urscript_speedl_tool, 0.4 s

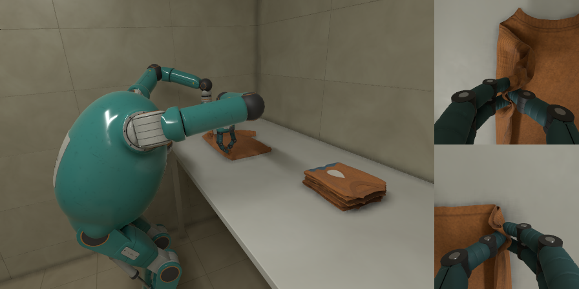R 22 438 1124, -1 100 -1, -92 -1 -40, 0, tips 0 -9 145, 12 3 147, -12 3 147. L -71 402 1400, 0 100 0, 94 0 34, 0, tips 0 10 145, 12 -2 147, -12 -2 146. Base. Camera 490, -2 34 94, 100 5 0

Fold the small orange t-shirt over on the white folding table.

speedl(in_tool([0.002, 0.027, 0.001, 0.00, 0.00, 0.00]), a=5) # right
rq_move(255) # right
set_thumb([0.000, 0.000, 0.000]) # right
set_index([0.000, 0.000, 0.000]) # right
set_middle([0.000, 0.000, 0.000]) # right
speedl(in_tool([-0.006, -0.071, -0.015, 0.02, 0.00, -0.15]), a=5) # left
rq_move(254) # left
set_thumb([0.000, 0.000, 0.000]) # left
set_index([0.000, 0.000, 0.000]) # left
set_middle([0.000, 0.000, 0.000]) # left
set_base([0.000, 0.000, 0.000])
